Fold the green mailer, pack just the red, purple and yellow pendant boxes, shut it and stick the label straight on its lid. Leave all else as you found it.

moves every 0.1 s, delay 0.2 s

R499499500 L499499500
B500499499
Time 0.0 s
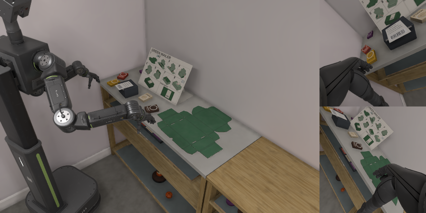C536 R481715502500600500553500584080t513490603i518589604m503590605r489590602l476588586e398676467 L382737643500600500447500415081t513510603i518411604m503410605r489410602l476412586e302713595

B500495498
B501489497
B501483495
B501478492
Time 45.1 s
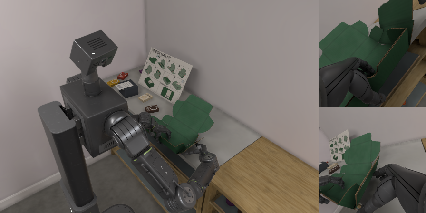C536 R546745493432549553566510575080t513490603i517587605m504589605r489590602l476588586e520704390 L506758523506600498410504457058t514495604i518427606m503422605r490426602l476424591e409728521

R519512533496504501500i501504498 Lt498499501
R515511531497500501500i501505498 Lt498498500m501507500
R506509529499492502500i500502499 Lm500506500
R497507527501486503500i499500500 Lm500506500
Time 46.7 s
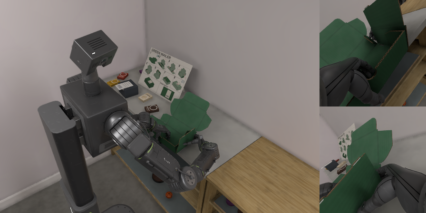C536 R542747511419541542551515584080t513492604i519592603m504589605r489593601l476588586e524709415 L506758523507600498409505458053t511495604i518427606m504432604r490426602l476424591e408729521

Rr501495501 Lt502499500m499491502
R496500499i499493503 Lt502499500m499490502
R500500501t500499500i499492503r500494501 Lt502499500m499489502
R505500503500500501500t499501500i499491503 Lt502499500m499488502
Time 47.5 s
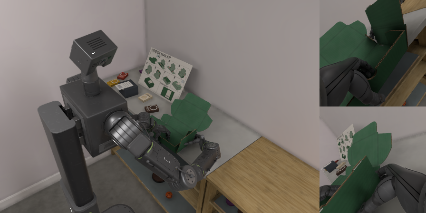C536 R545747512419540543552516584080t512488602i518586605m504589605r489588603l476588586e525709416 L506758523507600498409505458054t513495604i518426606m503430604r490426602l476424591e408729521

R531502499499509509500t502502501i501500500
R530503509499507509500i500503499
R523503518499504509500t502501500i500507498 Lm500493501
R514503520499501507500t502501500 Lt499499500
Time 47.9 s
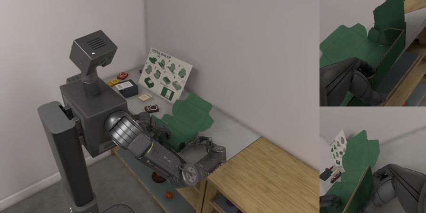C536 R555747510420532551558522578080t512490603i518582606m504589605r489590602l476588586e526708418 L506758523507600498410505458057t514495605i518426606m502423605r490426602l476424591e408729521

R507501515 Lm501495501
Lt498500500m501496502
R500499502499501500500 Lm501497502
Lm501498502
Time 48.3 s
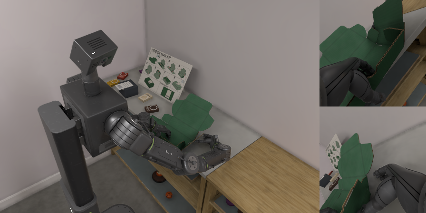C536 R560748516418526552558527577080t512489603i518588604m504589605r489590602l476588586e528705432 L506758523507600499410505458058t514494605i518426606m502422605r490426602l476424591e408729521

Lt498500500m501499501
Rt502501501 Lm501500501
Lm502501501
hold
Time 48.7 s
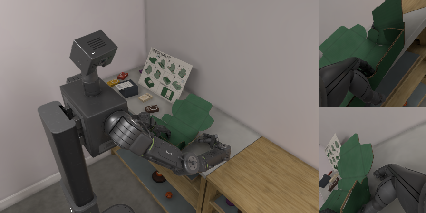C536 R560747516419527552558527577080t513489603i518589604m504589605r489590602l476588586e528705432 L506758523507600499410506457058t513495605i518426606m503422606r490426602l476424591e408729521

R498500500 Lm502502501
Rt501502500
Lm501503501
Lm501504501
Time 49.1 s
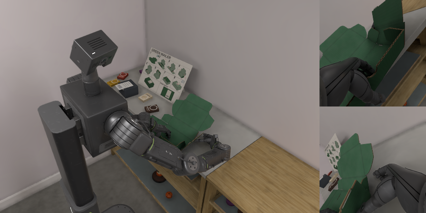C536 R560748516419527552558527577080t513489603i518589604m504589605r489590602l476588586e528705431 L506758524507600499410506457058t513495605i518426606m503423605r490426602l476424591e408729521

hold
Lm502505501
Lt499499499m502506501
Rt500502501
Lm502507501
R499499500t500503501 Lm501507501
Lm501508501
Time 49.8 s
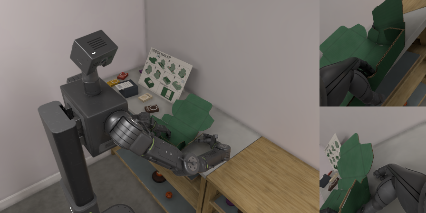C536 R560748516419527552558528577080t513490603i518589604m504589605r489590602l476588586e528705431 L506758524507600499410506457057t513495604i518426606m503423605r490426602l476424591e408729521

Rt501503500
Lm501508501
Lt499500501m501509501
Lm501509500
Lm502510500
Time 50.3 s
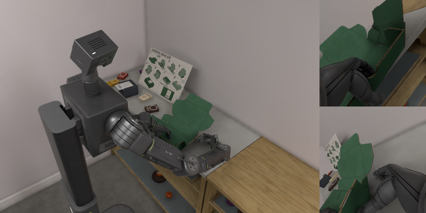C536 R560747516419527552558528577080t513492603i518589604m504589605r489590602l476588586e528705431 L507758524507600499410506457057t513495604i518426606m503424605r490426602l476424591e408729521

hold
hold
hold
Lm500508500
hold
